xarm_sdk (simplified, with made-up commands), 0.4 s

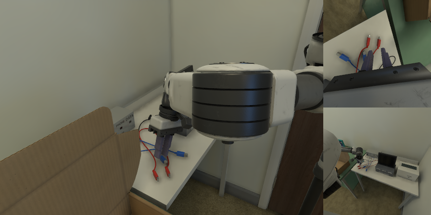R 641 37 80, 15 29 -94, 43 84 33, 24. Base. Camera 456 534 520, 30 -83 -46, -95 -31 -4
arm.set_servo_cartesian([641.1, 37.0, 80.3, 160.8, -0.1, 153.3])
arm.set_gripper_position(182)
base.move(0.0, 0.0, 0.0)

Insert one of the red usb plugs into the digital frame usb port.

arm.set_servo_cartesian([632.3, 58.5, 62.0, 159.0, -0.6, 130.5])
base.move(0.1, 0.0, 0.0)
